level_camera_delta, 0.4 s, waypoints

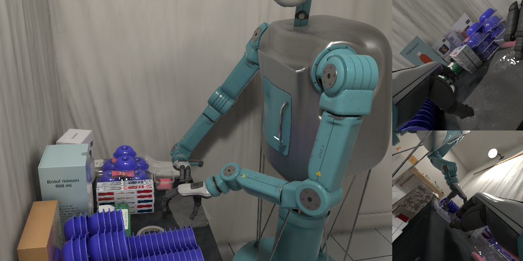R -6 730 1155, 3 66 -75, 2 -76 -65, 0, tips 15 40 125, 19 53 126, 6 45 63. L -20 713 1002, -34 94 1, 94 34 -1, 80, tips 15 1 124, 21 -94 126, 4 -95 125. Camera 755, 2 39 92, 100 -5 0

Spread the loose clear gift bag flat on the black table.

R500500500500500500501t501515494i500485494m500500501 L500500500500500500501t500500500i500500500m500500500
